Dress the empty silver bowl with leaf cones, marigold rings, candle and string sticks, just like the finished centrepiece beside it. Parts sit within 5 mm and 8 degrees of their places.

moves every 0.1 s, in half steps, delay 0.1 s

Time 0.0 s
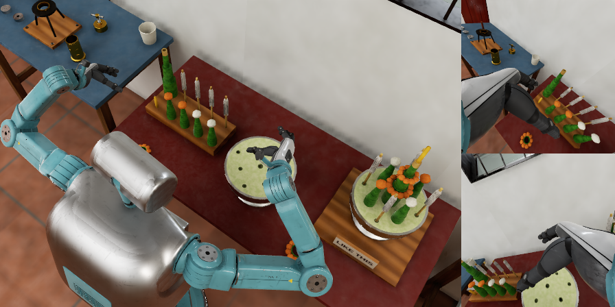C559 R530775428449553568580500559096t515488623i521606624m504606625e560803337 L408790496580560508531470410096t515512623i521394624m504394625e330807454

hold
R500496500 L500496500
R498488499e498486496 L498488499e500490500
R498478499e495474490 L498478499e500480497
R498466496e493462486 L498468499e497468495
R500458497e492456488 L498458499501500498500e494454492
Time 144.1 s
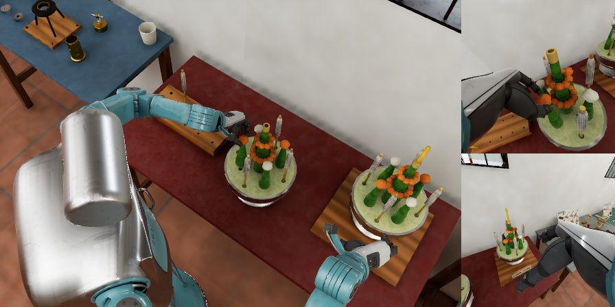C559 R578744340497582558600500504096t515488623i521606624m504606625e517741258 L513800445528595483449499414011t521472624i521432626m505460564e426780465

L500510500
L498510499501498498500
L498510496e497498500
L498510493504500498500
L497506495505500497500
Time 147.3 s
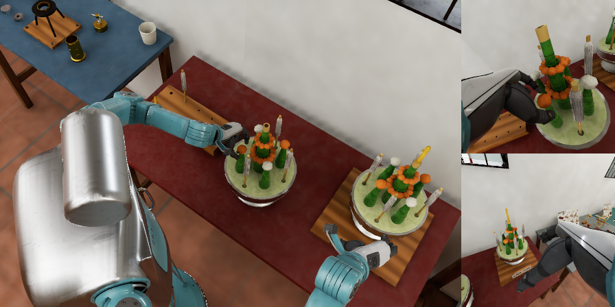C559 R578744340497582558600500504096t515488623i521606624m504606625e517741258 L512810443531594488450505414029t522485624i521422625m505460564e422783463

L484500513
L465498531502498501500
L446498557500494500500
L438498576500488500500e423446544
L433498587500480500500e424436543
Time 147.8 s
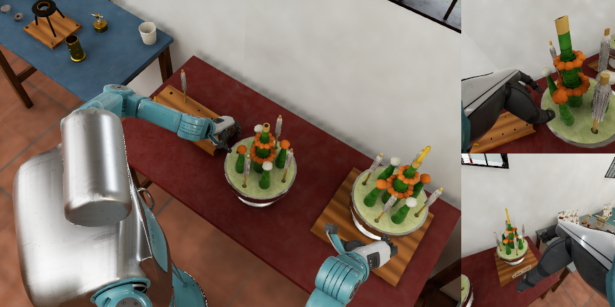C559 R578744340497582558600500504096t515488623i521606624m504606625e517741258 L500810455531594490455506411029t522485625i521422625m505460564e410776469

L433498593500472500500e430434535
L435498594497466500500e438434529
L438496594497464500500e449430525
L439498595499462502500e458426524
L438498597499462502500e466418521
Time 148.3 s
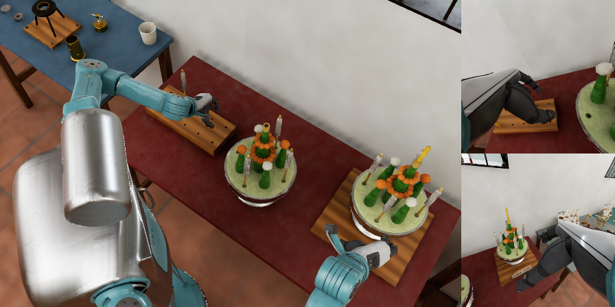C559 R578744340497582558600500504096t515488623i521606624m504606625e517741258 L484809480533594498484504401029t522485625i521422625m505460564e395758477

L438498597497462500500e475404520
L436498596498462499500e492382522
L438500594500462500500e520360520
L441498594499462502500e533370510
L438496597498460499500e521408500
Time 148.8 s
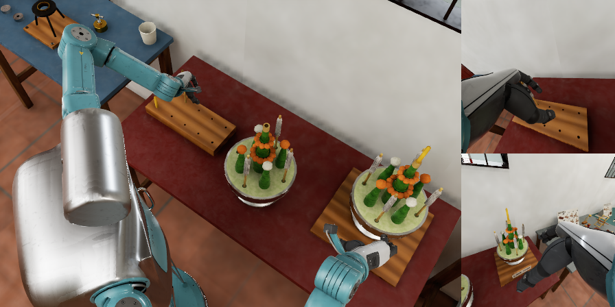C559 R578744340497582558600500504096t515488623i521606624m504606625e517741258 L468809505533594508518502402029t522485625i521422625m505460564e395727482

L438500597498460499500e508446497
L438504594498464499500e505470497
L440506591499470502500e504484498
L452512580500478500500
L467522566500486500500
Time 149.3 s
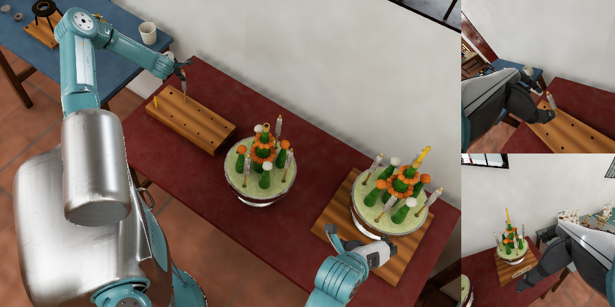C559 R578744340497582558600500504096t515488623i521606624m504606625e517741258 L454811528531594515543500410029t522485625i521422625m505460564e397719481

L488538545500492500500
L503550527
L511552515
L511546509
L510534506
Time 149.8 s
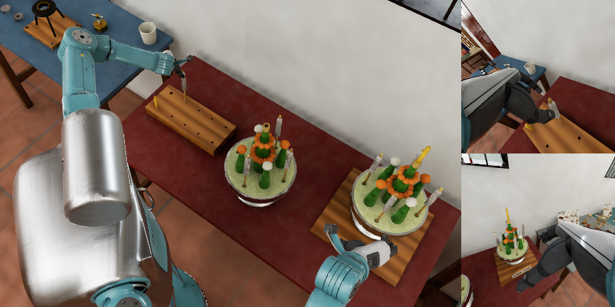C559 R578744340497582558600500504096t515488623i521606624m504606625e517741258 L454823534530594515545500411029t522485625i521422625m505460564e392742480

L509524505
L506514502
hold
hold
hold
hold
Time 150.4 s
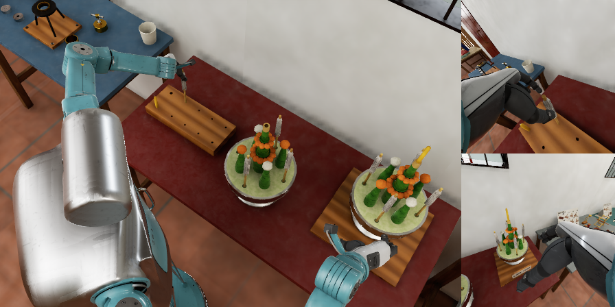C559 R578744340497582558600500504096t515488623i521606624m504606625e517741258 L455825535530594516545500411029t522485625i521422625m505460564e392749479

L502510501
L503518503
L503522503
L503518503
hold
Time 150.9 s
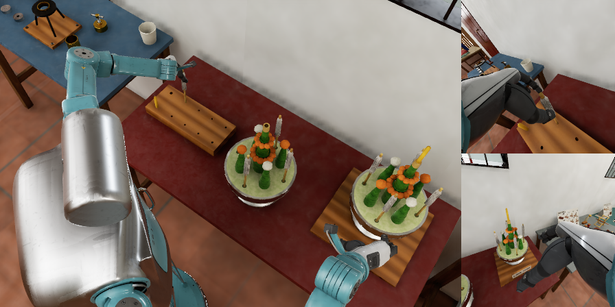C559 R578744340497582558600500504096t515488623i521606624m504606625e517741258 L456829535530594516545500411029t522485625i521422625m505460564e392754478

L500504500
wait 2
Lt499484500i500508501
Lt498485501i501507502
Lt499485500i501507501
Lt500489500i500507501
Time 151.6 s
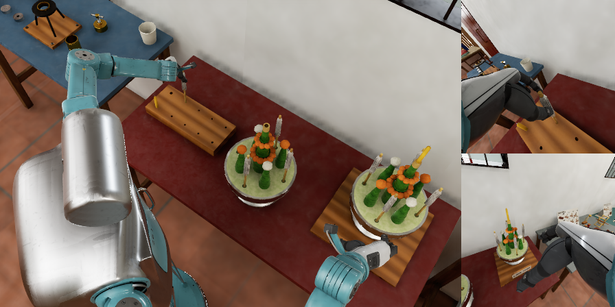C559 R578744340497582558600500504096t515488623i521606624m504606625e517741258 L456829535530594516545500411012t520471625i522429627m505460564e392754478

Li500507500
Li499508500
Li499510498
Li499509498
Lt500499499i499510497
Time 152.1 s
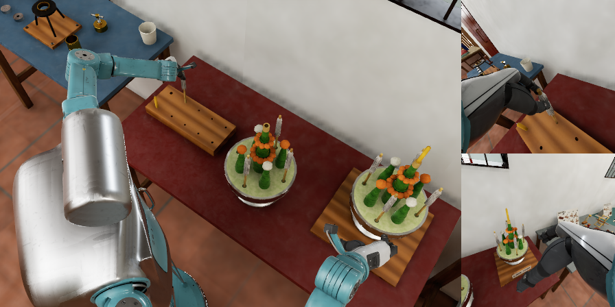C559 R578744340497582558600500504096t515488623i521606624m504606625e517741258 L456829535530594516545500411001t521465625i521439627m505460564e392754478

Lt500497498i500511497
Li500511497
Lt500492497i500510497
Lt500488496i499511496
L500490500t501484495
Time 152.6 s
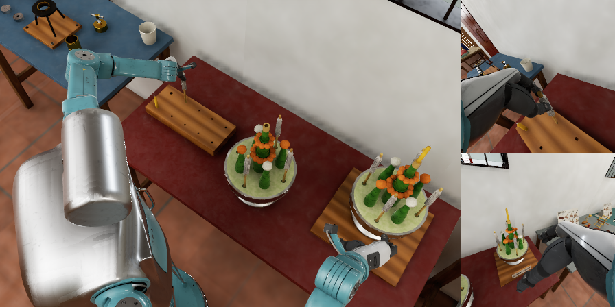C559 R578744340497582558600500504096t515488623i521606624m504606625e517741258 L456829535530594516545500411001t520468625i522444626m505460564e392754478

L500470500
L500452500
L501440498
L508438491
L518440476500504500500
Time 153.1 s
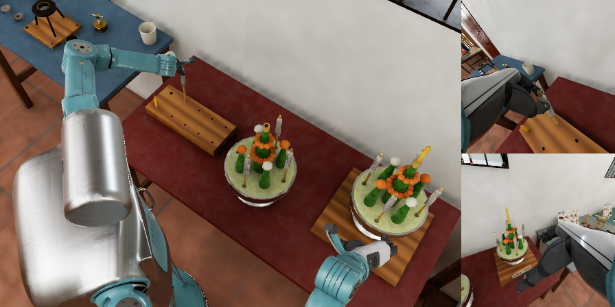C559 R578744340497582558600500504096t515488623i521606624m504606625e517741258 L457817535530594516545500411000t520467624i522443626m505460564e392741481

L532448454499510502500
L547454430499520502500
L556458416500528500500
L560460412500534500500
L563462412500536500500
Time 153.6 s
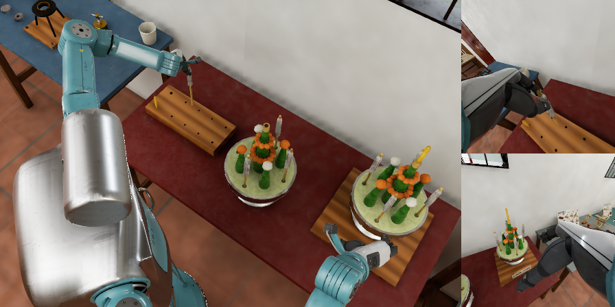C559 R578744340497582558600500504096t515488623i521606624m504606625e517741258 L467806519532594511531501405000t520466624i522443626m505460564e395729482

L564464410497538500500
L564468410497538500500e491580495
L563466412500538500500e498604490
L567466410500538500500e519598490
L564466410500538500500e535580490
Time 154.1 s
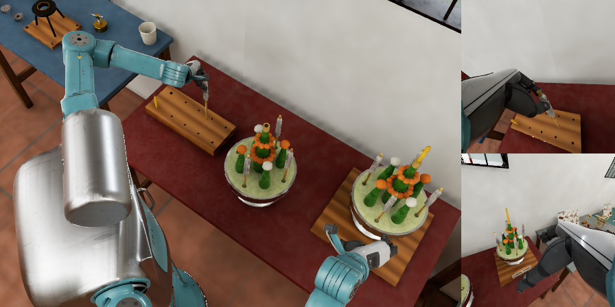C559 R578744340497582558600500504096t515488623i521606624m504606625e517740258 L483797496534594500498501400000t520466624i522443626m505460564e395748480

L565470408498538499500e549570489
L565470408498536499500e560564488
L567476410498530499500e574560484
L566484411500524500500
L554494425500516500500
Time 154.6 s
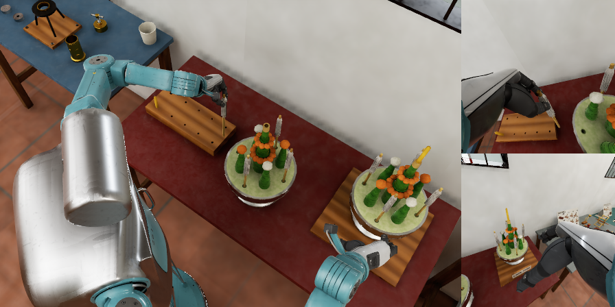C559 R578744340498582558600500504096t515488623i521606624m504606625e517740258 L500790472532594489468500405000t520466624i522443626m505460564e412764476

L537502448
L520504470498502499500
L512504484
L507502492
hold
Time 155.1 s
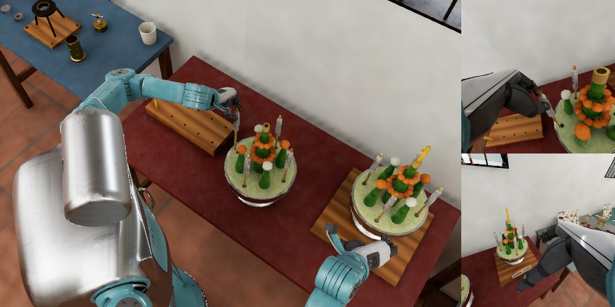C559 R578744340497582558600500504096t515488623i521606624m504606625e517741258 L508790461532594488463500407000t520466624i522443626m505460564e421770473

hold
hold
hold
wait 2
L504502501
L509502502
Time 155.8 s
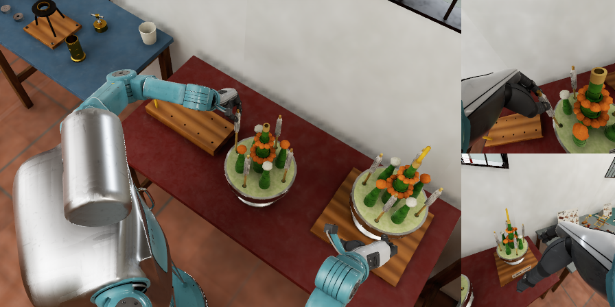C559 R578744340497582558600500504096t515488623i521606624m504606625e517741258 L508790461532594487463500407000t520466624i522443626m505460564e421770473

L511504502
L510506501
L506508500
L503510500
L500512500
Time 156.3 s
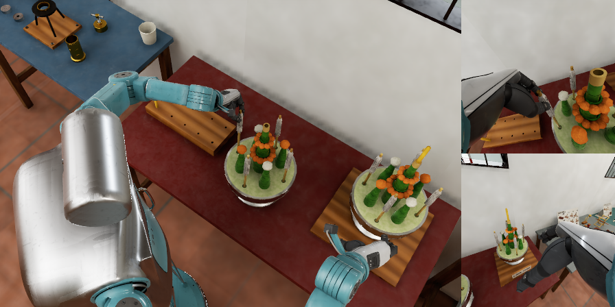C559 R578744340497582558600500504096t515488623i521606624m504606625e517741258 L510792461532594487463500407000t520466624i522443626m505460564e422771472

L500512500
L500512500
L500512497502500501500
L498512496503500500500
L498510493504500498500
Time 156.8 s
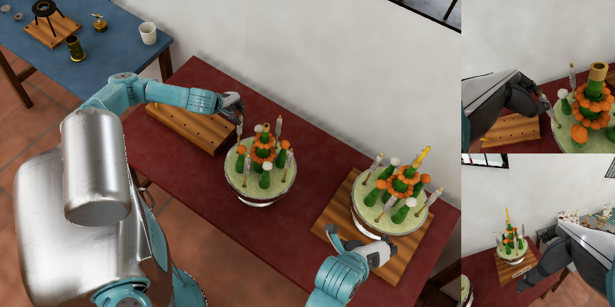C559 R578744340497582558600500504096t515488623i521606624m504606625e517741258 L510795461531594488463501407000t520466624i522443626m505460564e421772472

L498510493
L500510494503500500500
L500512497
L498512499
L498512499
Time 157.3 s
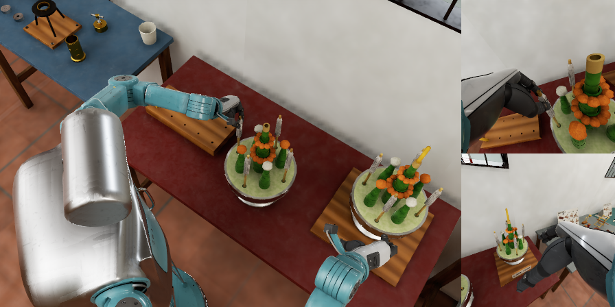C559 R578744340497582558600500504096t515488623i521606624m504606625e517741258 L510798460532594490463503407000t520466624i522443626m505460564e421773471

L498512499
L500512500
L500512500
L500512500
L500512500
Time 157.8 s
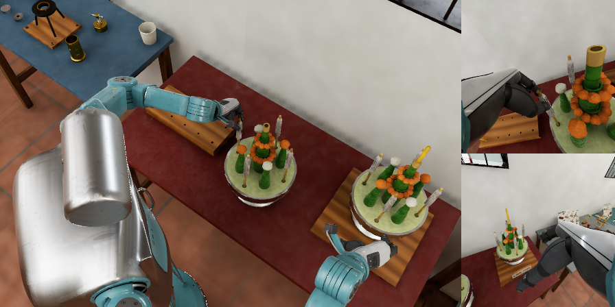C559 R578744340497582558600500504096t515488623i521606624m504606625e517741258 L510801460532594490463503407000t520466624i522443626m505460564e420774470

L500512500
L500510500
L500506500
hold
hold
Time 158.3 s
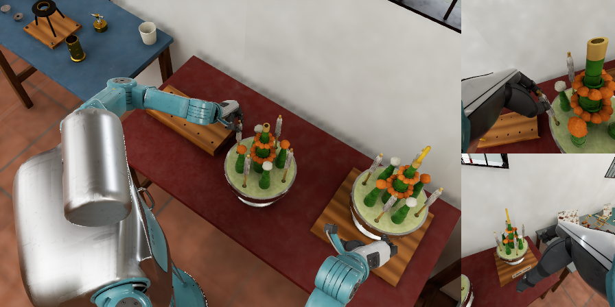C559 R578744340497582558600500504096t515488623i521606624m504606625e517741258 L510803460532594490463503407000t520466624i522443626m505460564e419775470

Lt501503500i500501500
Lt501505501i500501500
L500502500t501506501i500501500
hold
Lt500499500
Lt500497499i500499499
Lt500496499i499498499
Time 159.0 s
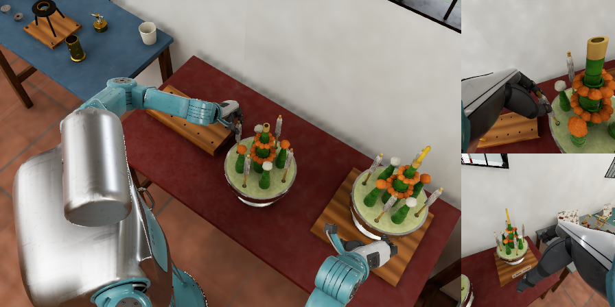C559 R578744340497582558600500504096t515488623i521606624m504606625e517741258 L510803460532594490463503407005t521472625i522444626m505460564e419775470

hold
hold
hold
Lt500516500i499493500
hold
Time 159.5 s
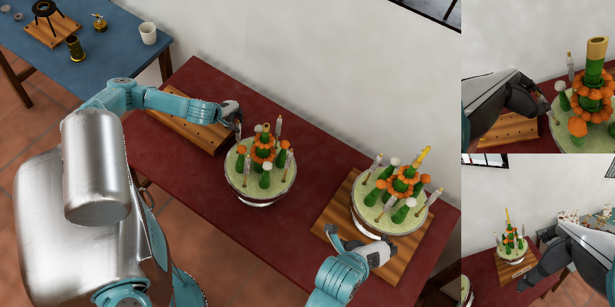C559 R578744340497582558600500504096t515488623i521606624m504606625e517741258 L510803460532594490463503407003t521469625i521441625m505460564e419775470

Li500493500
Li500492500
Li500491500
Li500490500
Li501493500
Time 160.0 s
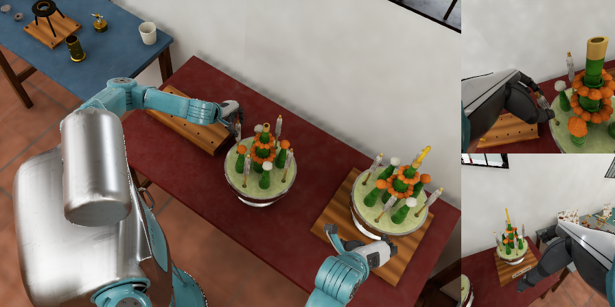C559 R578744340497582558600500504096t515488623i521606624m504606625e517741258 L510803460532594490463503407025t521484625i521428625m505460564e419775470

hold
Li500498500
hold
hold
L481506510
L461516521500498500500
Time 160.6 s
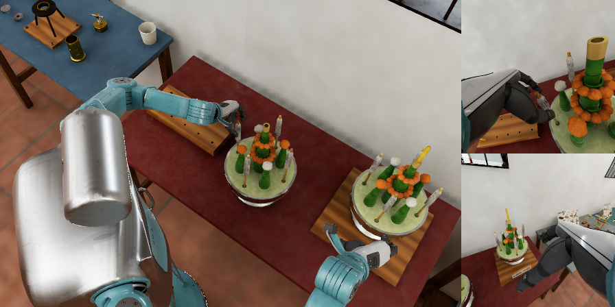C559 R578744340497582558600500504096t515488623i521606624m504606625e517741258 L509803460532594490463503407029t521485624i521422625m505460564e418775470

L436526537500490500500e429466524
L421534549500482500500
L415536556500474500500
L419536557498466499500
L428534554500462500500
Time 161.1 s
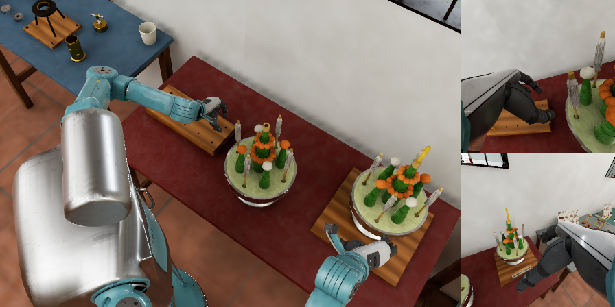C559 R578744340497582558600500504096t515488623i521606624m504606625e517741258 L489812473534594496480503402029t521485625i521422625m505460564e399764475

L433532551499460502500
L436530547499460502500
L436528547500458500500e480478504
L437528549500458500500
L438530547500460500500
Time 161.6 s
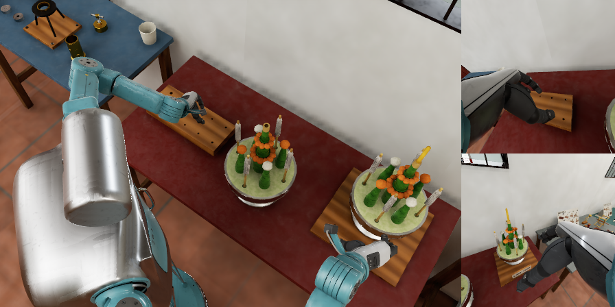C559 R578744340497582558600500504096t515488623i521606624m504606625e517741258 L472819486534594507517502401029t521485625i521422625m505460564e392758476

L438530547499460502500
L438530547499460502500
L438528547500460500500
L437528546502460501500
L437528546500460500500
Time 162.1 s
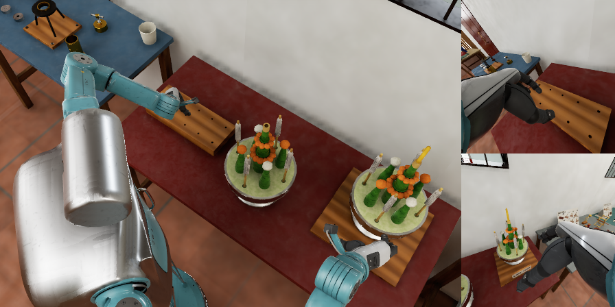C559 R578744340497582558600500504096t515488623i521606624m504606625e517741258 L456827499529594518550501413029t521485625i521422625m505460564e388756476

L440530546500460500500
L441532547500460500500e495504496
L441532547500460500500e495512493
L439534550500460500500e486532483
L434536552500462500500e479554469
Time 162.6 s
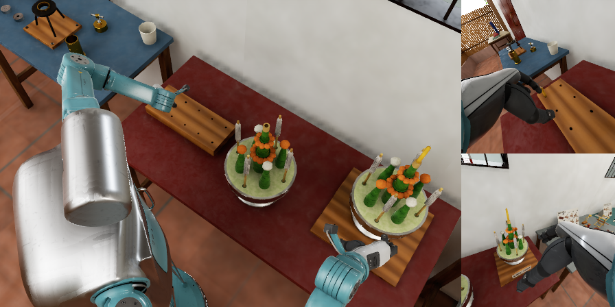C559 R578744340497582558600500504096t515488623i521606624m504606625e517741258 L440835511521594527577500437029t521485625i521422625m505460564e386758474

L430540554500466500500e482546472
L433544553500472500500
L451550548500482500500
L475554539502490501500
L492552528502496501500
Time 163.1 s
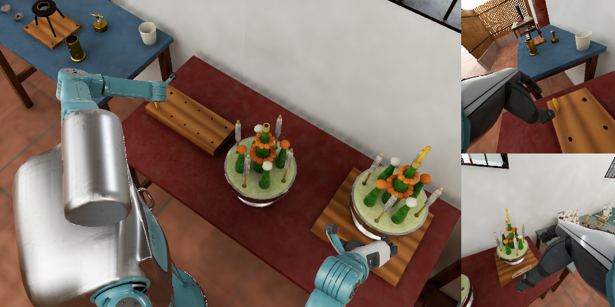C559 R578744340497582558600500504096t515488623i521606624m504606625e517741258 L426847524515594530589500455029t521485625i521422625m505460564e385769469

L503546518
L507536511
L506524508
L502512504
L500504503
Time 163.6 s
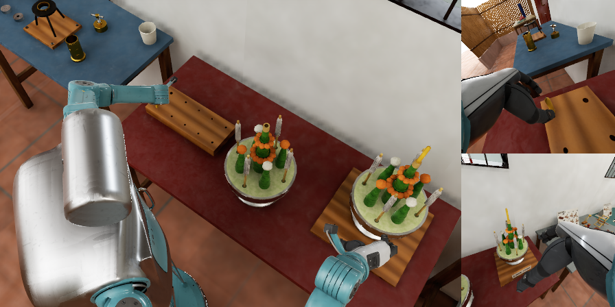C559 R578744340497582558600500504096t515488623i521606624m504606625e517741258 L427856527515594530589500455029t521485625i521422625m505460564e390775466

hold
hold
hold
L502508501
L503514503
L505518504
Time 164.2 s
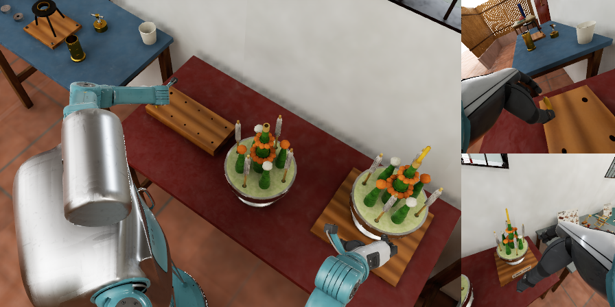C559 R578744340497582558600500504096t515488623i521606624m504606625e517741258 L427858528515594530589500455029t521485625i521422625m505460564e391776466

L503516505
hold
hold
hold
Lt500492500i500508500
Lt498487501i502507501
